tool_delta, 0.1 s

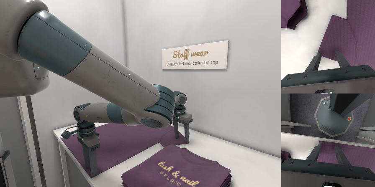R -236 439 581, 0 100 0, -66 0 75, 56. L 233 438 824, 12 99 10, -66 0 75, 58. Base. Camera 454, -1 18 98, 100 4 0

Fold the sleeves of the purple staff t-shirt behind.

R500502503500500500497 L501503503500500500497 B500500500
